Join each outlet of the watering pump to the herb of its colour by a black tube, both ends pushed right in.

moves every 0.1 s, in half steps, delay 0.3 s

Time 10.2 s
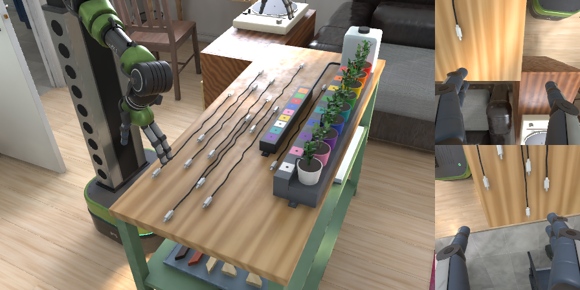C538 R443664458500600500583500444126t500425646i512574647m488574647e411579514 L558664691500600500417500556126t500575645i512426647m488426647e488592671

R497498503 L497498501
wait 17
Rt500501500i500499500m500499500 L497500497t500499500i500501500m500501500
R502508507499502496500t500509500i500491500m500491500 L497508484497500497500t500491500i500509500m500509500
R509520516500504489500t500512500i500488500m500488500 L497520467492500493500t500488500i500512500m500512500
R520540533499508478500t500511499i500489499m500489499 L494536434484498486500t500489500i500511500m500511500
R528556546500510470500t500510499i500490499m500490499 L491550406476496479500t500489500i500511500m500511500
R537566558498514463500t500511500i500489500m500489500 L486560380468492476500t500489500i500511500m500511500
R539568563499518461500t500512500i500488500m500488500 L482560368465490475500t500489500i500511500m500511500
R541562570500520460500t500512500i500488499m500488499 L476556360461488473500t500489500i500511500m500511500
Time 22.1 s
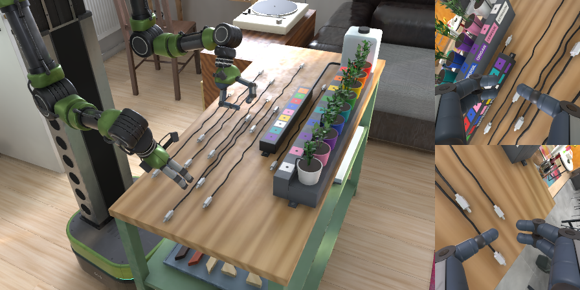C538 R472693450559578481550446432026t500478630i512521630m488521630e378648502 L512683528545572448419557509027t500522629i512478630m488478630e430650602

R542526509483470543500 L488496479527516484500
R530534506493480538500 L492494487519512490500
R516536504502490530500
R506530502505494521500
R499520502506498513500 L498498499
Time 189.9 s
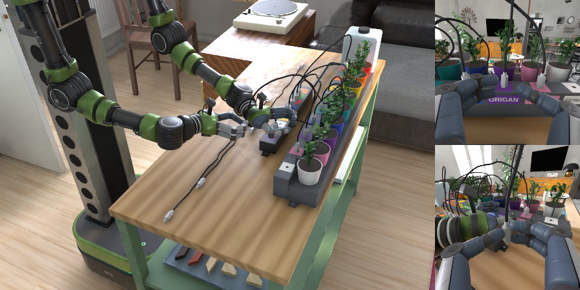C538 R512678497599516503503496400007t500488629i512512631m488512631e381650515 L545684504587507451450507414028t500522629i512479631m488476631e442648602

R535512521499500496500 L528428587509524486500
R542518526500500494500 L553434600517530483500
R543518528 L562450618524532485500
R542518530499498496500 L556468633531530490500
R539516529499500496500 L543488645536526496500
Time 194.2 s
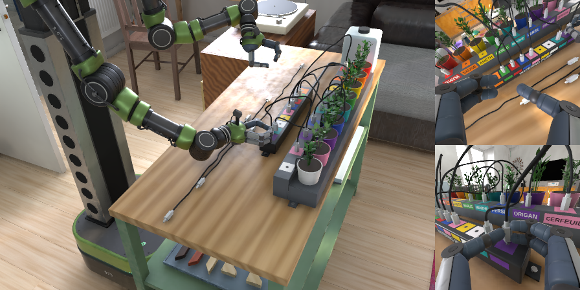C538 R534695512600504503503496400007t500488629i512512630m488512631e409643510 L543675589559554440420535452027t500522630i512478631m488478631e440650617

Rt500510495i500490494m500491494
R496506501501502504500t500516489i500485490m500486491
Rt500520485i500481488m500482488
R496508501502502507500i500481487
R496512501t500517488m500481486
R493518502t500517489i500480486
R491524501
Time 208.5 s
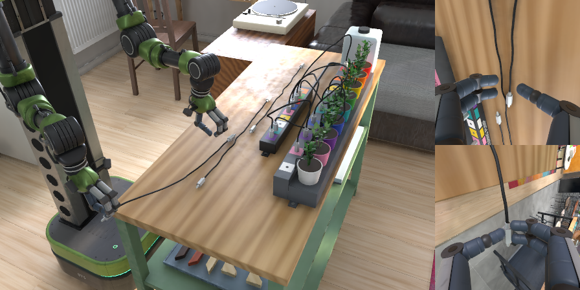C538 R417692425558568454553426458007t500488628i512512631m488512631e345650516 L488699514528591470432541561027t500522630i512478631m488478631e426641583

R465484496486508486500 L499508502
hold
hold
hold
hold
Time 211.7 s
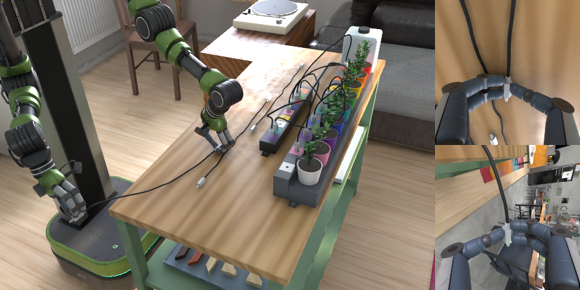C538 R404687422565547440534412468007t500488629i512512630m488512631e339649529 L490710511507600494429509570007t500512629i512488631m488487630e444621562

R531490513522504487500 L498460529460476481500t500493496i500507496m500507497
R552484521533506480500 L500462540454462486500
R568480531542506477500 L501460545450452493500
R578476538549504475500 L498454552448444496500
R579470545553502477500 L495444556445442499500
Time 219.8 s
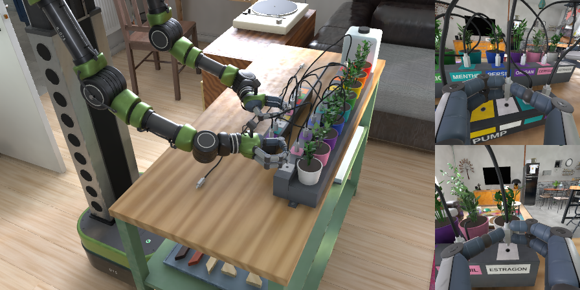C538 R539682463588504452453494412007t500488629i512512630m488512631e410644507 L544691529572505431431504428007t500512629i512488630m488488631e445649613

R497516501 L497516501
R497514501 L497516501
R497512501 L497514501
R497512501 L497512501
R497512501 L496510501
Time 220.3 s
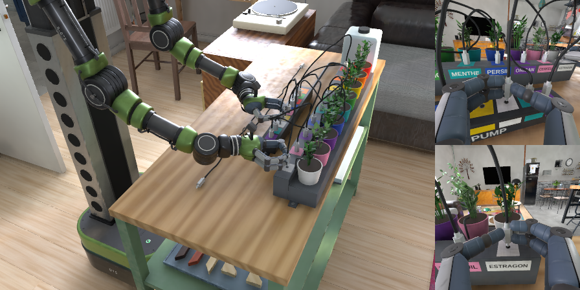C538 R540684463588504452452494412007t500488629i512512630m488512631e411644507 L544693529572505431431504428007t500512629i512488630m488488631e446649612

L496510501
R497510501
L497508501
hold
hold
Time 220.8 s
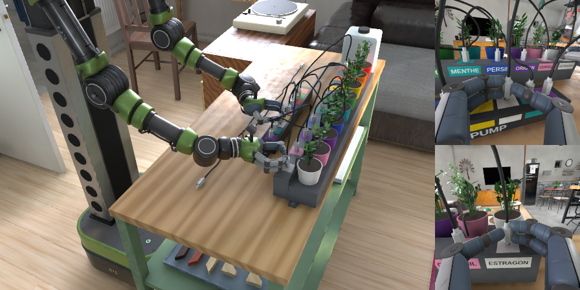C538 R539686463588503452453494412007t500488629i512512630m488512631e412643506 L543695529572504431431504428007t500512629i512488630m488488631e447649611

hold
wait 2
Rt500512493i500487492m500490494 L498506499501500503500t500488493i500513492m500512493
R499506502t500519486i500482487m500484490 L498506499503500503500t500481486i500518487m500517488
R499508502t500520485i500481486m500483489 L496508499t500480486i500519487m500518488
R499512502502502501500t500519487 L496512499503500503500
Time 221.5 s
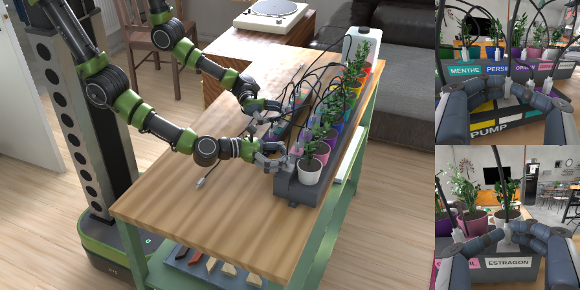C538 R540686463588503452453494412006t500489629i512512630m488512631e413643506 L543695529572505431431504428006t500512629i512488630m488488630e447649611

R497518503t500516490i500480485m500482488 L495518502t500483490i500520486m500519487
R495524502 L495524502m500520486
R495528502 L494530504
R492534504 L492532504
R492536504t500518487i500482489 L492536504t500482486i500519488m500518488
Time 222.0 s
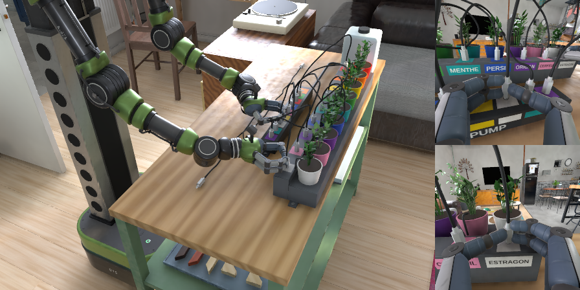C538 R540687463587503452452495413004t500491626i512512631m488512631e414643506 L543696529572506431431504428004t500509627i512487631m488488631e448649611

R492538504 L492538504
R495538502
hold
L495530502502500505500
R493530502
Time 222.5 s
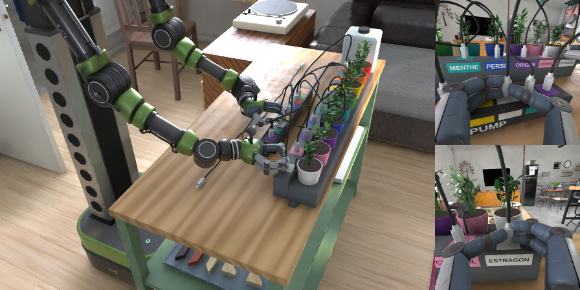C538 R540687464588502452452495412004t500491626i512513631m488512631e416642505 L543697529572505431431505428004t500509627i512487631m488487632e450648610

hold
hold
R495514502502500501500t500509494i500490495m500490495 L497514503501500503500t500490493i500510494m500510494
R497502501500500500500t500500501i500499500m500499500 L497502501500500500500t500499500i500501500m500501500
R499500502t500498500i500501500m500501500 L497498501t500502500i500499500m500499500
Rt500497500i500503500m500503500 Lt500503500i500498500m500497500
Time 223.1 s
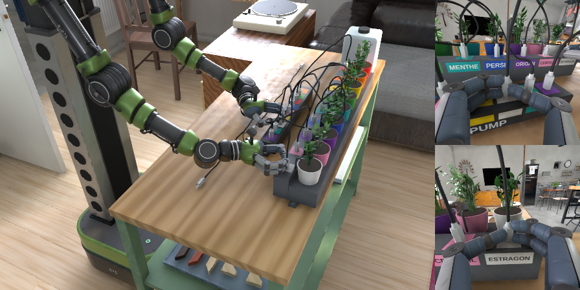C538 R540688464588502452452494413004t500491626i512513631m488512632e416642505 L543697529572506431431506428004t500509627i512487631m488487632e449649611

Rt500496499i500503499m500504499 Lt500504500i500497500m500496500
R495500502t500493501i500505499m500506500 L497500503t500507501i500495499m500493499
R487498506t500493502m500506500 L490498509t500507502i500495499
R479494512i500502499 L484494515i500498499
R462484523501500503500t500497502m500503499 L471482528501500503500t500503501m500497499
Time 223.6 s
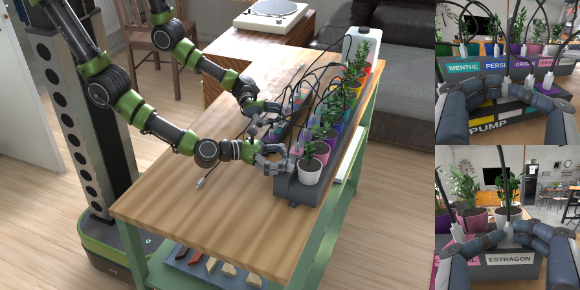C538 R540688464588502452452494413013t500486627i512517631m488516631e414643506 L543697529572506431431506428013t500514627i512483631m488484631e447649611

R448474532503498503500t500495501i500502500m500505499 L459468536502502505500t500505501i500498500m500495499
R424466545504498506500t500496501m500503499 L452448540507502509500m500498500
R406462554504500508500m500501500 L449434541512502513500
R395462562504498508500m500499500 L455426543518502515500m500501500
R393462568502496507500 L465424545520502516500m500501500
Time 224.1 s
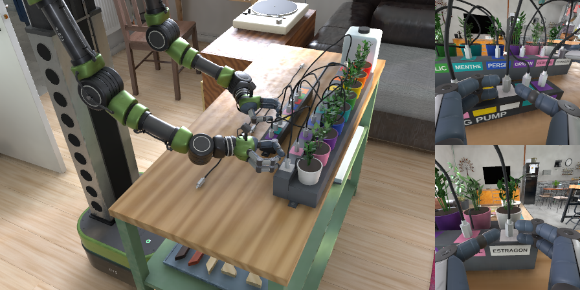C538 R531685469588506453453494412027t500478629i512521631m488523630e403647511 L537692534571510431430505429026t500522629i512479631m488477630e438650616

R408454573499484508500 L483430553524504511500
R430444577495472509500 L501438562528508504500
R448440575489458517500 L520452580533512497500
R455450571484450526500 L534464595539516493500
R448470556481452540500 L539476612541516493500
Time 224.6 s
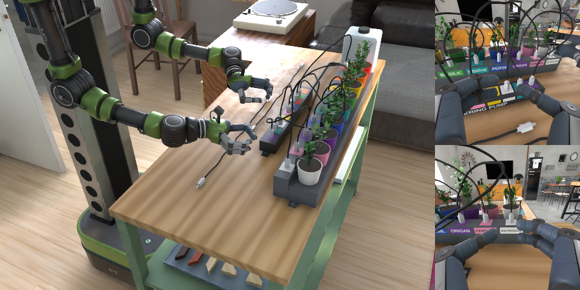C538 R514677481590511458459492409027t500478629i512521631m488522630e379650521 L532680543568524431428509431027t500523629i512479631m488478631e426650621

R435490538479460552500 L537484622544514497500
R421506514479470558500 L530490630544510501500
R412516496480482561500 L522492629542508502500
R421516484483492553500 L514496609535504504500
R437514481487498542500 L509496582526502505500
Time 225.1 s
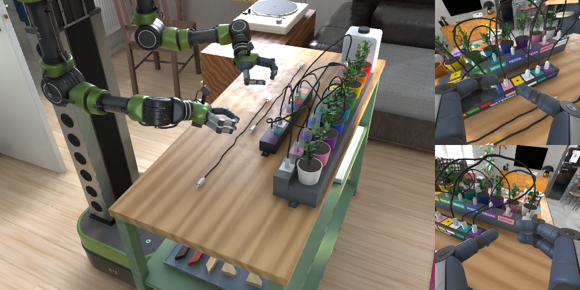C538 R502672492592535484494473404027t500478629i512521631m488522630e373650525 L538675566562543434422529445027t500523629i512479631m488478631e431650618

R460508486 L504498548
R477504492495500513500
R491502497
hold
L497500501
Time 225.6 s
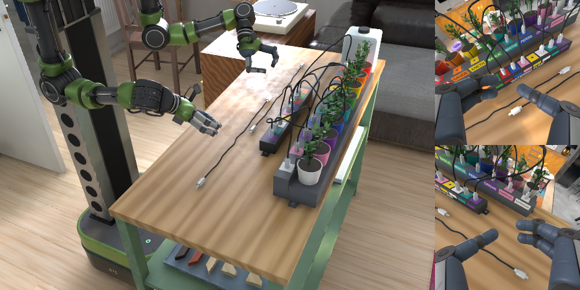C538 R491675489583553483503466406027t500478629i512521631m488522630e372650526 L540675580560553440420534451027t500523629i512479631m488478631e435650618

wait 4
R500500500
hold
hold
R497500501
hold
hold
B497503500
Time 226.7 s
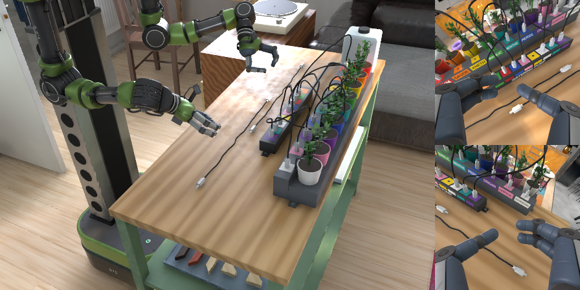C538 R492675489583554483503465406027t500478629i512521631m488522630e372650526 L540675580560554440420534451027t500523629i512479631m488478631e435650618

B490512499
B480524499
L497496509500500500500 B471534498
B465541498
B463543498
B466539499
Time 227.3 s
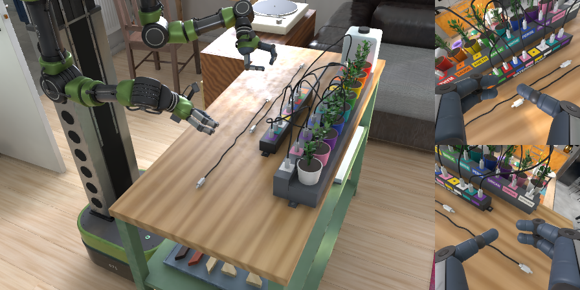C538 R489675499582554483503466406027t500478629i512521631m488522630e369650537 L538675589560554441420535451027t500523629i512479631m488478631e433650629

B473531499
B483520499
hold
hold
hold
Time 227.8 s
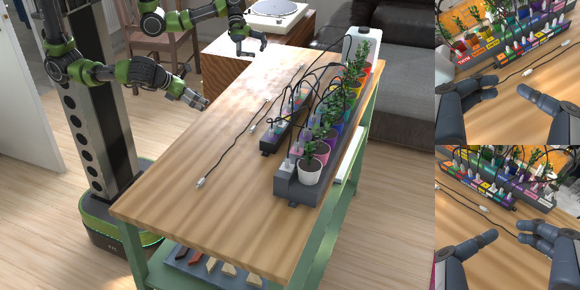C538 R483674525582553482502465407027t500478629i512521631m488522630e364650561 L532674615559553440420534451027t500523629i512479631m488478631e428650653

hold
hold
hold
hold
hold
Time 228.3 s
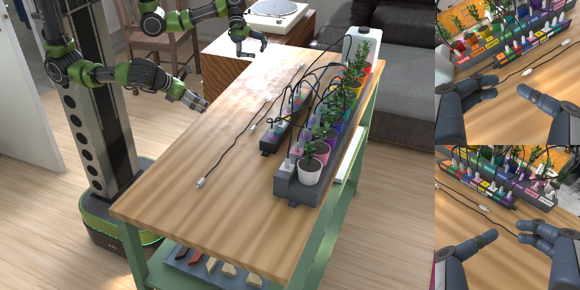C538 R483675523582554482502465406027t500478629i512521631m488522630e364650561 L533675613559554440420535452027t500523629i512479631m488478631e428650653

hold
L499500497
hold
hold
hold
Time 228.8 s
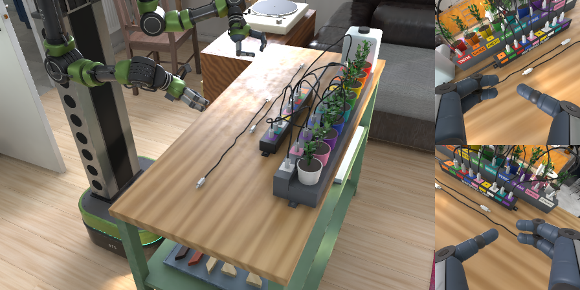C538 R483675523582554482502465406027t500478629i512521631m488522630e364650561 L533675613559554440420535452027t500523629i512479631m488478631e428650653

R498500499 L498500499
R502508488494496504500 L501508492506504500500
R505520474484492509500 L504520484515510499500
R510540448470484519500 L509538469528518499500
R513556424460478528500 L512554455539526499500
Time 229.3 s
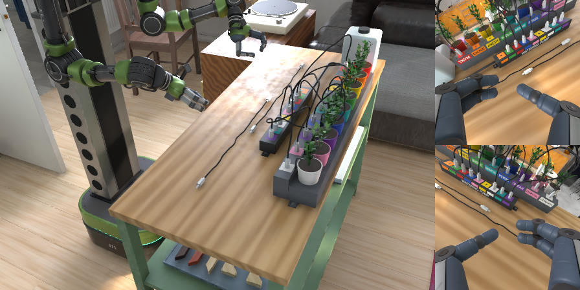C538 R483675523582554482504464407027t500478629i512521631m488522630e365650561 L533675613559555440419535453027t500523629i512479631m488478631e428650653

R509564403453472536500 L514560443548534496500
R505564391450468544500 L514562437554538496500
R495560383453466549500 L513556435558540493500
R488552381455464554500 L512550432558540491500
R476540377460466558500 L510540429559542489500
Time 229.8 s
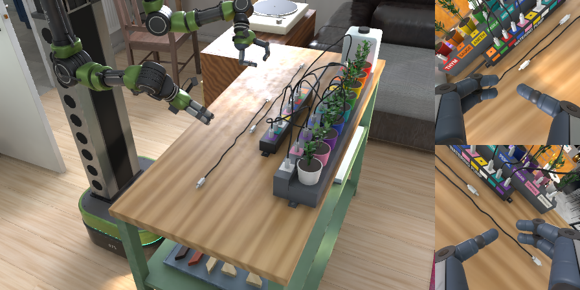C538 R486686509575563479524444420027t500478629i512521631m488522630e376650553 L535685605550568446414545477027t500523629i512479631m488478631e437650651

R469530378465466562500 L509532427560542487500
R463522383471468562500 L509524427558542487500
R459518394480472561500 L508522431555538490500
R465524419492480552500 L505528444547530500500
R474532448500488542500 L503536461537520509500
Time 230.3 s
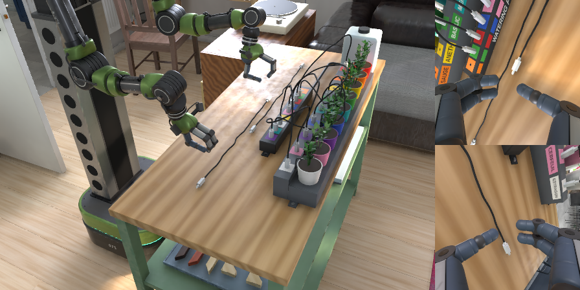C538 R481695482550583475566444450027t500478629i512521631m488522630e393646540 L538695590541585466418551525027t500523629i512479631m488478631e450646642

R484536473504494529500 L501538479525512513500
R491530490506498519500 L498532493516506514500
R496520499
R497510501502500505500
hold
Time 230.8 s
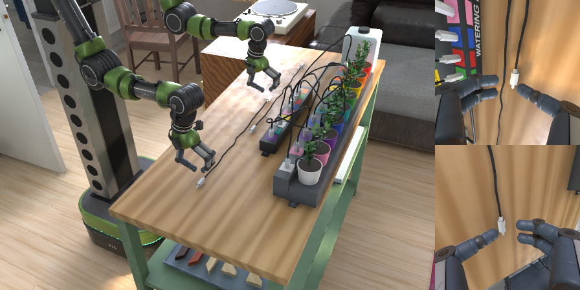C538 R477701473532592478581461456027t500478629i512521631m488522630e404641531 L538701584534592480420539545027t500523629i512479631m488478631e460641632

L499500502
R499498502
hold
hold
hold
R499510497509500510500 L500510500507498511500
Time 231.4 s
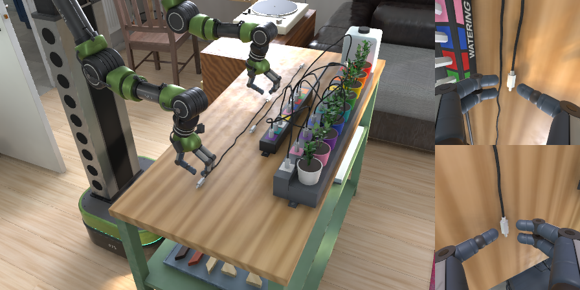C538 R477703473529593479582464455027t500478629i512521631m488522630e406640530 L538703584532593481419537546027t500523629i512479631m488478631e461641631

R498522493518500521500 L503522499515498524500
R501528490523500530500 L503530497520500533500
R501530490525500532500 L505532498521500535500
R500526494522500527500 L503526499519500530500
R499518497517500523500t500504500i500496500m500496500 L499518502515500524500t500496500i500504500m500504500
R496510501512500515500t500505500i500495500m500495500 L497510503511500517500t500495500i500505500m500505500
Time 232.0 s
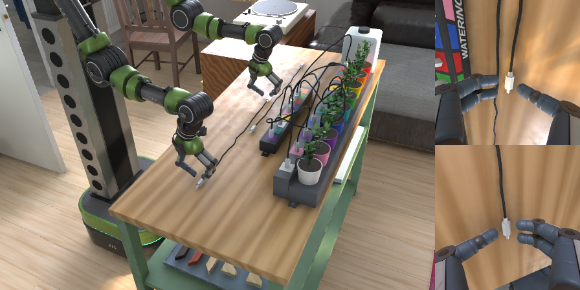C538 R477706472519597487585477453027t500478629i512521631m488522630e415633523 L539706584520597488415523547027t500523629i512479631m488478631e471634625

R497504503507500509500t500505500i500495500 L494506504507500511500t500495500i500505500m500505500
Rt500505500i500495500m500495500 L497502503t500495500i500505500m500505500
R497500503t500505500i500495500m500495500 Lt500495500i500505500m500505500
Rt500505500i500495500m500495500 Lt500495500i500505500m500505500
Rt500505500i500495500m500495500 Lt500495500i500505500m500505500
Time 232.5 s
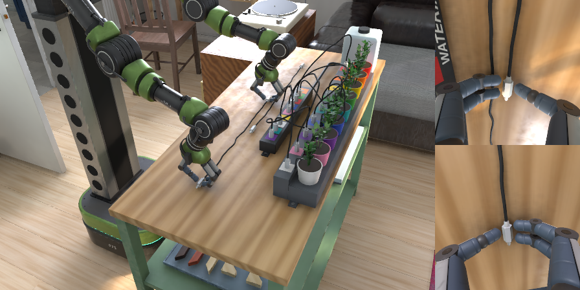C538 R476710472506600497587493451017t500483629i512516631m488517630e424623515 L539710584506600497413507548017t500518629i512483631m488483631e480625619

Rt500501500i500499500m500499500 Lt500501500i500502500m500500499
R497498503t500503497i500498498m500498498 Lt500497498i500502499m500502499
Rm500498498 Li500502498m500502498
Rt500504498i500496498m500497499 Lt500496498m500503499
Li500503498
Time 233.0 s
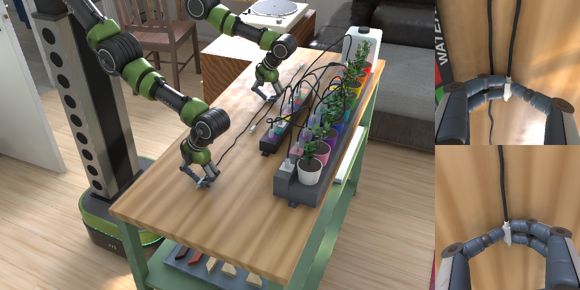C538 R476710472506600497587493451009t500487630i512513631m488513631e424623515 L539710584505600497413506548009t500514630i512488631m488487630e481624619

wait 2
Lt500496498
L497498503
Lt500495497i500504497m500504498
hold
Lt500494497i500505497m500505498
hold
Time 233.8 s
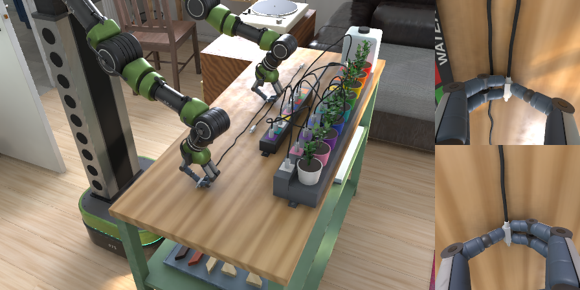C538 R476710472506600497587493451008t500488629i512512631m488513630e424623515 L539710584505600497413506548008t500513629i512488631m488488630e481624619

Lt500494497i500506497
hold
Lt500493496i500507496m500506497
R499496502498500499500 L499498502497500497500
R500494500494500494500 L502496501494500492500
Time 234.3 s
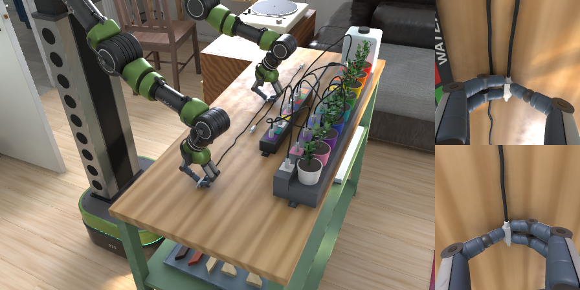C538 R476710472506600497587493451008t500488629i512512631m488513630e424623515 L539710584505600497413506548007t500512628i512488630m488488630e481624619

R500488500488500485500 L502488501488500481500
R499476502481500476500 L499476502481500470500
R496466511480504467500t500504498i500495498m500496498 L491464507474496465500
R493458525483512460500 L482456515467488467500
R493458542491522454500t500506497i500495497 L477452524460478475500
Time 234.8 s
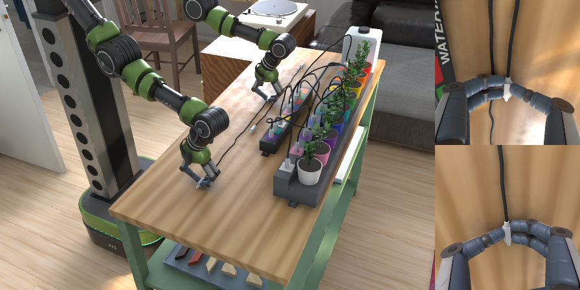C538 R477710471510599494587488451008t500488629i512512631m488513631e419629519 L539710584511599494413513548006t500511628i512488630m488488630e475631623

R496458558503532450500 L472452530453468483500
R498454571513538445500i500494497m500495498 L469448533448460492500
R497444580520540444500 L464442536444458497500
R492430586527540444500t500507496i500493496m500494497 L459430536443458499500
R486416593530540445500 L452418538442458501500
